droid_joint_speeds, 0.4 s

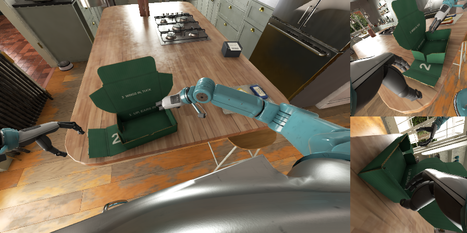R joints 40 43 -54 109 53 -46 -39, 483 -113 1000, 51 2 -86, 13 99 9, 36, tips 14 25 124, 21 74 125, 4 77 125. L joints 37 75 -50 106 104 -45 -13, 408 288 1028, -18 -32 -93, -83 56 -3, 76, tips 15 -1 124, 21 -92 125, 4 -92 125. Torso joints 430. Base. Head -18 55. Camera 102 -22 1475, 55 -18 -82, -31 -95 0

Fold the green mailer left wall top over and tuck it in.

[0.31, -0.52, -0.08, -0.22, 0.01, -0.63, 0.63, 0.38, -0.001, -0.028, 0.003, 0.000, 0.023, 0.001, 0.000, 0.023, 0.000, -0.32, 0.12, -0.14, 0.02, -0.13, 0.63, 0.48, 0.21, 0.000, 0.000, 0.000, 0.000, 0.000, 0.000, 0.000, 0.000, 0.000, 0.000, 0.000, 0.000, 0.000, 0.00, 0.00]
